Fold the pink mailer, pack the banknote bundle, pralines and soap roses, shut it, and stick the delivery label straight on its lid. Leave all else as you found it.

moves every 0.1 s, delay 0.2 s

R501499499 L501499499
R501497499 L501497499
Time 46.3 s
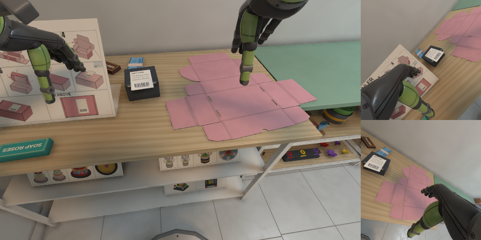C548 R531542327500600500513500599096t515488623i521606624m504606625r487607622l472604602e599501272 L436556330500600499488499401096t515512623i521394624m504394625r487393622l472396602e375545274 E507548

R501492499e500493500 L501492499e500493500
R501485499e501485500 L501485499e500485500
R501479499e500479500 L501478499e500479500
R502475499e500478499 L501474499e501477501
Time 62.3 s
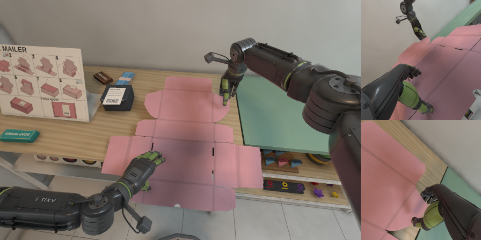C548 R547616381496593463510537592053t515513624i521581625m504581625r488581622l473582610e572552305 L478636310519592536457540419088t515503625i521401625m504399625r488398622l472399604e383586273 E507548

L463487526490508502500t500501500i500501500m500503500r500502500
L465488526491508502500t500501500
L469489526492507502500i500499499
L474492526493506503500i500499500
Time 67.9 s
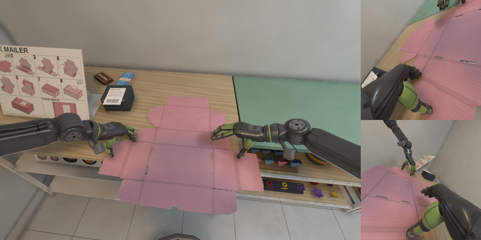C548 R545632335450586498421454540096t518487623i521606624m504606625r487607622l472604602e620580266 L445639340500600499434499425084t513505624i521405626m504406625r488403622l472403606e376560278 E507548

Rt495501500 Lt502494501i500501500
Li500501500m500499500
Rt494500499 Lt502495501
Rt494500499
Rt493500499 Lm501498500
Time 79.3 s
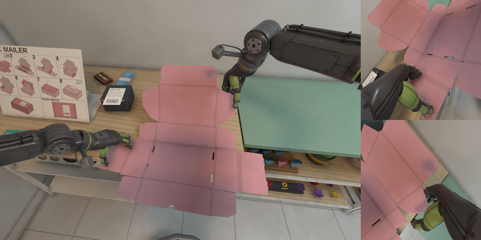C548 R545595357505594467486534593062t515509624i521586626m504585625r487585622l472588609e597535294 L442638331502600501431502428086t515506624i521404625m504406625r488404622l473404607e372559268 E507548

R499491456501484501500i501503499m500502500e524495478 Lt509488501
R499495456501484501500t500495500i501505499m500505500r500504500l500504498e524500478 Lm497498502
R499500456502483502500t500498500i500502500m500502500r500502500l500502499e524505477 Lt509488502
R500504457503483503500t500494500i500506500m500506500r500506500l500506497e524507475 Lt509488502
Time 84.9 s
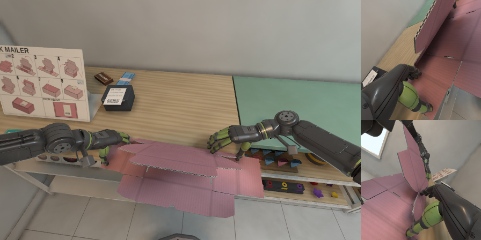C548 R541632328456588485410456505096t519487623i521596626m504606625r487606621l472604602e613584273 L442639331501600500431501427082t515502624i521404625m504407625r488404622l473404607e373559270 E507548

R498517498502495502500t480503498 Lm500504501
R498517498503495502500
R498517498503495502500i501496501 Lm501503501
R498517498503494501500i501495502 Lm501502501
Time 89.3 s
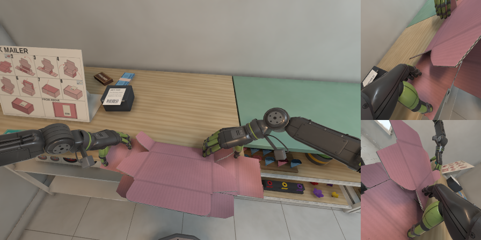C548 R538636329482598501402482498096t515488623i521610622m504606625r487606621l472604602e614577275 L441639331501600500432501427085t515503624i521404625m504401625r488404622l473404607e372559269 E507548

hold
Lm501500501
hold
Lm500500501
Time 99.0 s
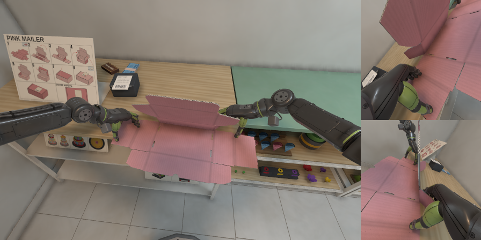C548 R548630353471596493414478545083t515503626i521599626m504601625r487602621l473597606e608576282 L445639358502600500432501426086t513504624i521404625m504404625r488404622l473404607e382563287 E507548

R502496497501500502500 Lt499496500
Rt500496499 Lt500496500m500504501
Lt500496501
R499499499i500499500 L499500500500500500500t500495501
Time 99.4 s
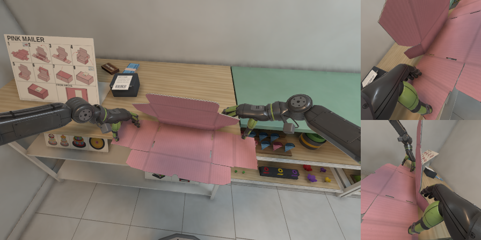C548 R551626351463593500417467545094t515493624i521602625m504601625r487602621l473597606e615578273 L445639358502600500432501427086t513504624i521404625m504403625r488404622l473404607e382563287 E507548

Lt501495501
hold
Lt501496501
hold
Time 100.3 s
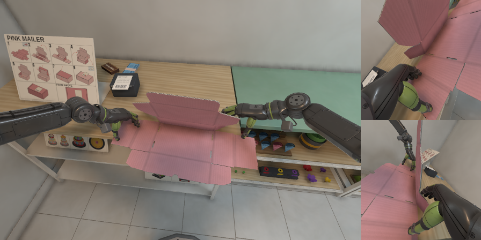C548 R551626352464593498416469545094t515492624i521601625m504601625r487602621l473597606e614578275 L445639358502600500432501427082t514502625i521404625m504405625r488404622l473404607e383563287 E507548

R528478484502509500500 L499495497
R529481486498512494500t500505500i500494500m500495500r500495500 L500490498
R526485488496514492500t500505500i500496500m500497500r500498500 L501485500500499500500t500502499
R519490487495515493500t500512500i500487500m500488500r500489500l500489501 L503485499500497498500t500492499i500512500m500510499r500512500l500511503
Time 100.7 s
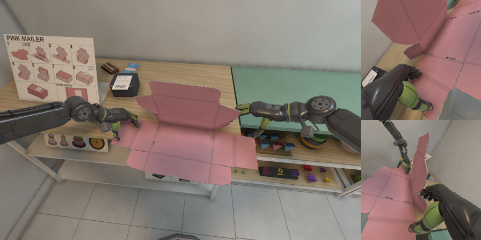C548 R560617346461592507423464552081t515498624i521594625m504592625r487592621l473594608e622575264 L445638357501600499432500427080t515500625i521404625m504405626r488404622l473404607e382563286 E507548

R510494486494515495500t500512500i500487500m500488500 L507487498499494496500m500511499l500512503
R502498485494516497500t500511500i500494500m500495500r500495500l500494501e509482486 L510489497499492494500t500490500i500511500m500511500r500512500l500509502
R497501485494517498500t500504500i500497500m500497500r500497500l500499500 L510491498500492494500t500497500i500501500m500501500l499501499
R493503484495517500500t500499500i500499500m500499500 L510493498500492494500t500481498i499509499m500505499r500504500l499499498
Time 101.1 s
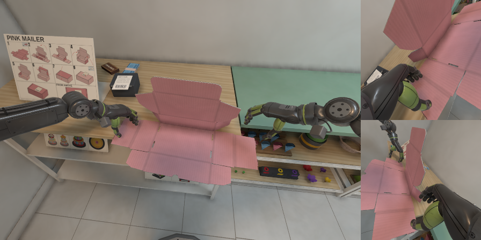C548 R567614341472596507434475571058t515509624i521582625m504582625r487583622l473583609e629567255 L447632357505600498437502422063t516493625i521415625m504414625r488414622l473417611e382561285 E507548

R491504485495516500500t500508500i500494500m500496500 L510493497499492494500t499497500i500504500m500503500l499495498
R492503488496512500500t500502500i500499500m500499500 L507495497499493496500t500497500i500503500m500503500l499499498
R496500494498506501500t501511499i500495500m500497499 L504497499t500506500
Rt500498500i500502500m500501500 L501499500t500503500
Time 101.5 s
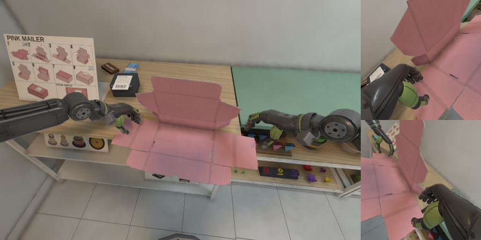C548 R565616334474596506453482586051t515514625i521579625m504580625r487581622l473583609e631561250 L452629356514599498447506415047t515482624i521421625m504419625r488419622l473416610e381561285 E507548

R500500500500500500500m500501500
hold
R500499499
hold
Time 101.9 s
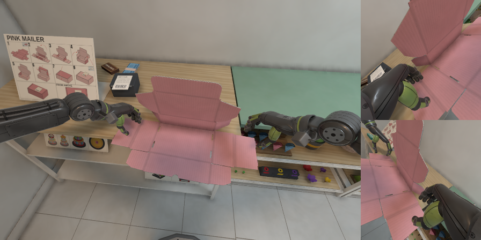C548 R564616334474596506456482588050t515515624i521580625m504580625r487581622l473583609e631561249 L452629356515599498449506415052t515487624i521420625m504419625r488419622l472417609e381562285 E507548

hold
R500498497 L500499498
R501497496 L499499498
hold
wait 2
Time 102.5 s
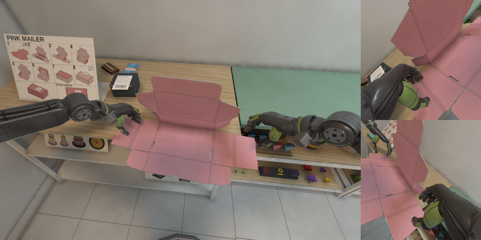C548 R564616333474596506455483588052t515514625i521580625m504580625r487581622l473583609e632561248 L452629356515599498449506415052t515487624i521420625m504419625r488419622l472417609e381562284 E507548

R496505496502507499500 L498500494504496499500
R493511491504513498500 L495501488507493498500
R491512487506515498500 L494501485509492498500
R492510486507515498500 L495501485509492498500
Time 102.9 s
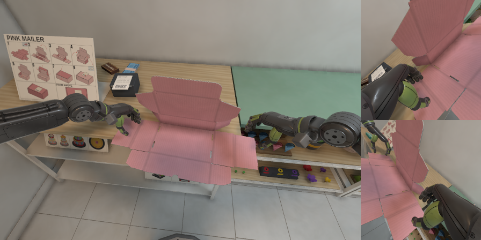C548 R564616333475596508459482589052t515514625i521580625m504580625r487581622l473583609e632561247 L452629355515599501451508413052t515487624i521420625m504419625r488419622l472417609e380562283 E507548

R492510487507516499500 L495501486509492498500
R493511489506516499500 L495502487509491498500
R492511489506516498500 L495502487509491498500
R492510488507516498500 L495501486509492497500
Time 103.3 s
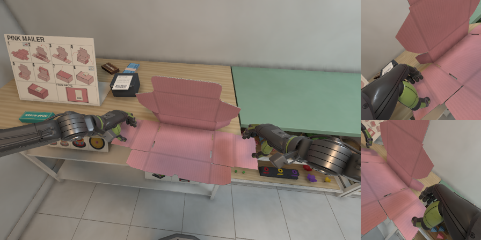C548 R561622328481596522479475594052t515514625i521580625m504580625r487581622l473583609e632567245 L450630350517597516461521410052t515487624i521420625m504419625r488419622l472417609e376564275 E507548

R492510487507515498500 L494502486509492498500
R492511487507515498500 L495504487509492498500
R493513488506515498500e484530509 L497509490507493498500
R493516490505514498500e483530509 L499514494505495499500
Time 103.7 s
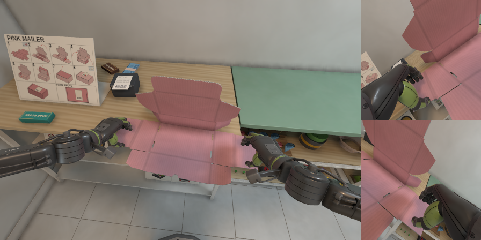C548 R558627323490593534501466594052t515514625i521580625m504580625r487581622l473583609e628578246 L447631345518594531474534410052t515487624i521420625m504419625r488419622l472417609e374566268 E507548

R495521494504510499500e485525505 L500517499
R498525499 L501517502
R501518505 L502511505500500500500
R502510510 L503504508
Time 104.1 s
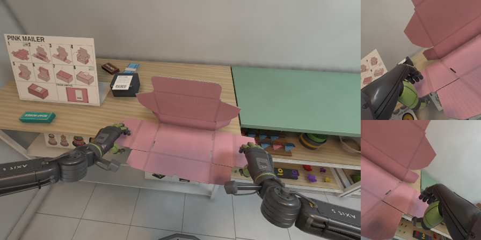C548 R555634320499590543518458589052t515514625i521580625m504580625r487581622l473583609e622590249 L447637342517591539481542411052t515487624i521420625m504419625r488419622l472417609e374571267 E507548

R503503512 L502499507500499500500
R503500511500499500500 L502499503500498500500
R503499510500498500500 L502499502500498500500
R504498511500497500500 L502499501500498500500
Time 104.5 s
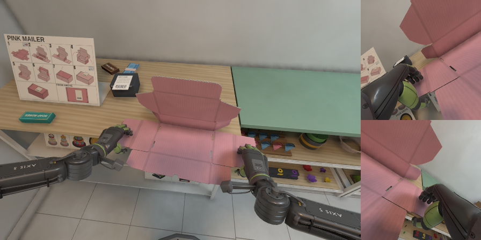C548 R556639324500590543519458589052t515514625i521580625m504580625r487581622l473583609e620592249 L447640345517591539482542411052t515487624i521420625m504419625r488419622l472417609e376574269 E507548

R504498511500497500500 L501498501501497500500
R503499510 L501499501501497500500
R503499510500498500500 L502499502500498500500
R503499511501497500500 L502499502500498500500
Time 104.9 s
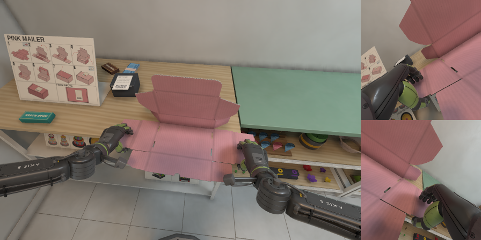C548 R557639329498590543515458590052t515513625i521580625m504580625r487581622l473583609e621591251 L448640346515590540485542410052t515487624i521420625m504419625r488419622l472417609e377575270 E507548

R504499511501497500500 L502499502500497500500
R503498508501497500500t500494500i500506500m500506500r500505500l500505500 L502498500r500502500l500502500
R501495495504496498500t500490500i500510500m500510500r500510500l500508500e505495496 L503491495499501501500t500491499i500505499m500503499
R499492480509495497500e508495486 L505484490498506503500t501478497i500511499m500506499r500502500e495485500
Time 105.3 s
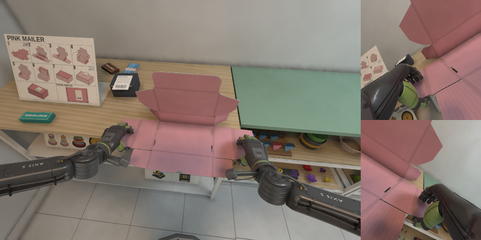C548 R558640334497590543512458590052t515513625i521580625m504580625r487581622l473583609e621589252 L449640347514590540488542410052t515487624i521420625m504419625r488419622l472417609e378577271 E507548

R494492470512493497500t500494500 L510479491496511505500t503467492i499517497m500509498
R489494466512491497500m500502500l500503499 L515478497494514507500t500505501i500497501m500500501
R484498464512490498500 L517482500494516508500i500492501
R480500465512489498500 L519486501495517508500m500496501
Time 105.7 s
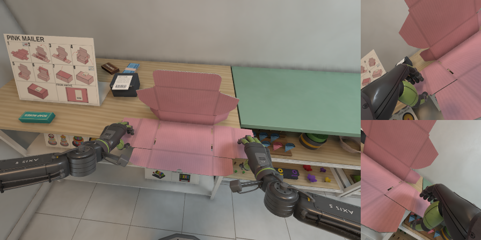C548 R557637328496585553503448585071t515504625i521590625m504590625r487591622l473591609e624588246 L451635345513592536480538410025t516468622i521430624m504425624r488421622l472419609e376572271 E507548

R472501471512488499500 L521491502497517507500
R464501481511488501500e490517500 L522496502498517507500
R459502490510488502500e485521508 L522499502498517507500
R457502496510488503500e482522511 L522500502498517507500
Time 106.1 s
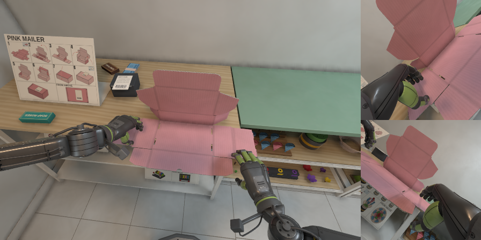C548 R548636314489574566488433573073t515503625i521590625m504591625r487591622l472593608e624591238 L459629345510596527454528416046t515483625i521423625m504422625r488421622l472419609e378568277 E507548

R463502497508490503500e483519510 L522499502499517507500
R472501497506493502500 L522499502499517507500
R485500498503496501500 L523499501499517507500
L523499501499517507500
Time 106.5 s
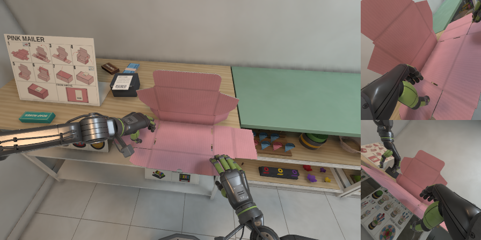C548 R530637312475564573479423560073t515503625i521590625m504591625r487591622l472593608e617600242 L468629346506597522432520430046t515484625i521423625m504422625r488421622l472419609e383567286 E507548

L523499501498517507500
L521499501499516507500e519485523
L513499500500510504500e512489514
L504498499e504497504
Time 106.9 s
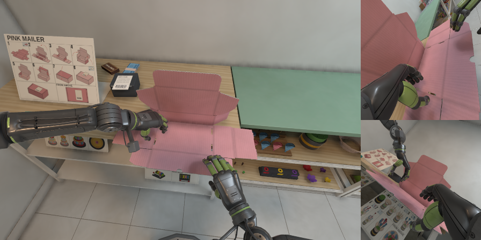C548 R526637311472562574478421558073t515503625i521590625m504591625r487591622l472593608e615602243 L478629347501598519414510449046t515484625i521423625m504422625r488421622l472419609e391563296 E507548

Le500500500
L499499499500500500500
hold
hold
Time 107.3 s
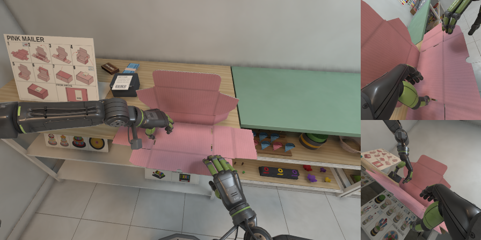C548 R526637311472562573478421558073t515503625i521590625m504591625r487591622l472593608e615602243 L481629347499598519410507457046t515484625i521423625m504422625r488421622l472419609e394560299 E507548

hold
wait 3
R500500500
hold
hold
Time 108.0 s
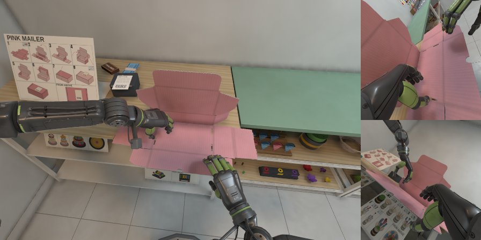C548 R526636311472562573478421558073t515503625i521590625m504591625r487591622l472593608e615602243 L481629347499598519410507457046t515484625i521423625m504422625r488421622l472419609e394560300 E507548

hold
R496499499501499500500 L508503504502506502500
R493499500 L517507509503513504500
R491500501501500501500 L521509512504516504500
R490500501502500501500 L521508513505517504500
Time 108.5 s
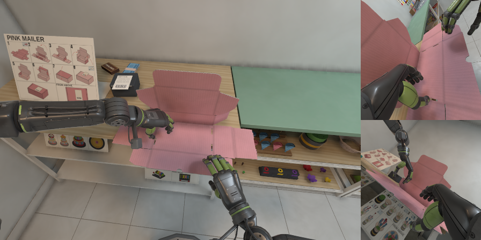C548 R525637312471561574478421557073t515503625i521590625m504591625r487591622l472593608e615602243 L482630348498598520408506461046t515484625i521423625m504422625r488421622l472419609e395560301 E507548

R489500502 L520509512505516504500
R489499503501499500500 L517509510504515503500
R492499505501499500500 L512511507503511502500
R494499507 L507512504502506501500
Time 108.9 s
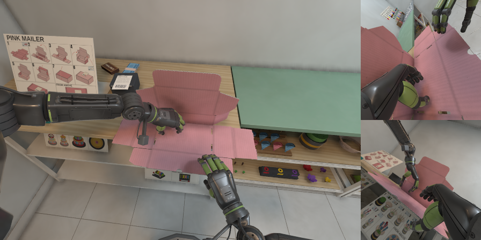C548 R521637312471560575478420556073t515503625i521590625m504591625r487591622l472593608e611605245 L491634354497596526401502484046t515484625i521423625m504422625r488421622l472419609e406559309 E507548

R496499508 L503513502500503500500
R498499509 L501512501498501500500
R499499509 L498513502493500501500i500497501
R499499510 L498513503489500501500t500499500i501496501
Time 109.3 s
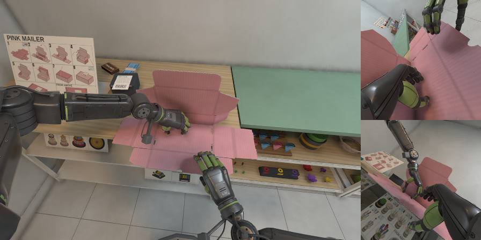C548 R518637316470559575478419555073t515503625i521590625m504591625r487591622l472593608e609607247 L495638357500596529400501496046t515484625i521425625m504422625r488421622l472419609e411562311 E507548

R499500511 L498513503487500500500i501495501
R499499510e498498508 L497514503487500500500t500498500i501494501
R499490507498501500500 L497514502487501500500i501493501
R499480506495503499500 L498514501487501499500i500493501
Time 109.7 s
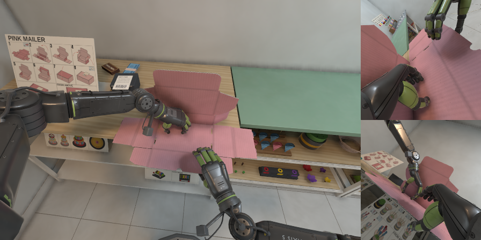C548 R517637320470559575478419555073t515503625i521590625m504591625r487591622l472593608e608607250 L496639359499599516400500496047t515486624i521426625m504422625r488421622l472419609e414565313 E507548

R499476510490504496500t500503500 Lt499498500i500492501
R499475514486504495500 L498513498497500500500t499497500i500493501
R498477516484504494500t500506500
R497480519483504494500t500507501 Lt499496500
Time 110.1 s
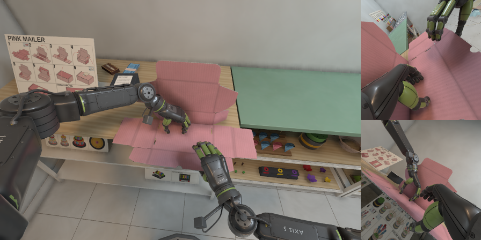C548 R517631323474566571478425562077t515499624i521590625m504591625r487591622l472593608e608605254 L496639359500600501400500496048t516486624i521423625m504422625r488421622l472419609e418568314 E507548

R497483523483504495500t500507501e489484538
R497484527484505495500t500507501e487481540
R498486530486505496500t501509501 Lt499496500
R500490532489505497500t501510501
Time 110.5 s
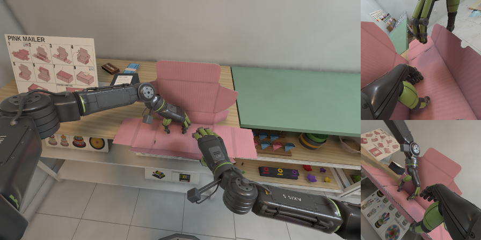C548 R517624330484583554477444580077t514499624i521590625m504591625r487591622l472593608e605600267 L496639359500600500400500496048t516485624i521422625m504422625r488421622l472419609e418568314 E507548

R501494534492505498500t502512501 Lt498495500
R502499534495505499500t503512501 Lt498495501
R503504532t503513501 Li499495501
R503508529499502500500e494496509
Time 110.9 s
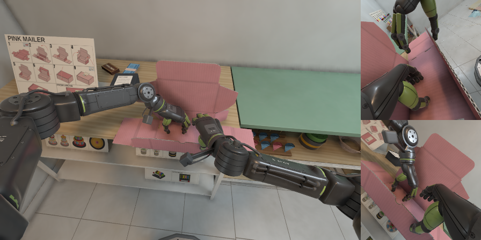C548 R517621342492591540481460589077t513499624i521590625m504591625r487591622l472593608e599594279 L496639359500600500400500496048t516485624i521422626m504422625r488421622l472419609e418568314 E507548

R503509522499501500500t502511500
R502509516 Li500496500
R503510513499500500500t500508500
R503511512t499509501 Lt498496499
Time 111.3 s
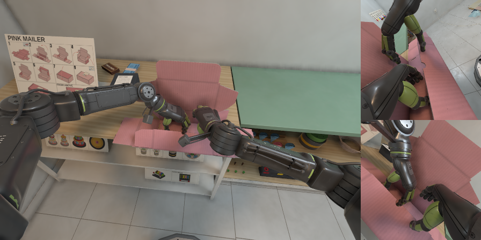C548 R518623353494593537483463591071t516505625i521590625m504591625r487591622l472593608e596592283 L496639359499600500400499496048t515484625i521422626m504422625r488421622l472419609e419567314 E507548

R503510509t499510501
Lt499496499
Rt498513501 Li501498500
hold
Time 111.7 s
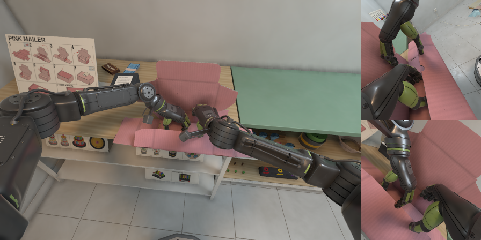C548 R518624357493594535483465592075t517500624i521590625m504591625r487591622l472593608e595592285 L496639359499600501400499496048t514484624i520421626m504422625r488421622l472419609e419568315 E507548

R504510505502501500500t498514501
R504512506t498515501 Lt500496500i501499500
R504515507
R504517507t497515500 Li502500500
